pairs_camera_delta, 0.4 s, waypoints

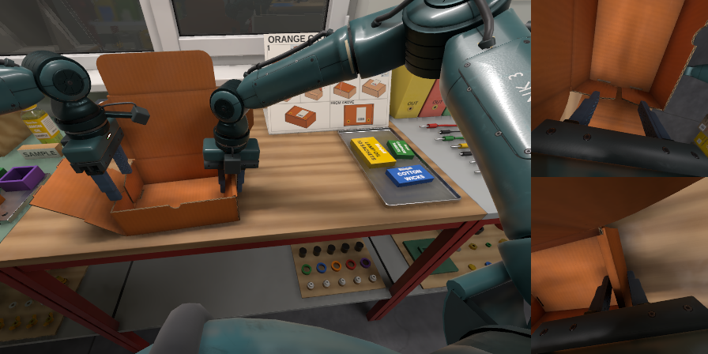R -81 22 534, -11 74 66, 98 -3 19, 28. L -301 8 468, -1 73 68, 17 68 -72, 68. Base. Camera 1210, 0 -74 -68

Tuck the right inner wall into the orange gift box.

R: position x=+7 y=-4 z=+0 rotation rx=+1.2 ry=+4.4 rz=-5.0 grip=-13 | L: position x=-2 y=+10 z=+9 rotation rx=-1.0 ry=+0.1 rz=+0.1 grip=+1 | base forward=+0 left=+0 turn_left=+0.0
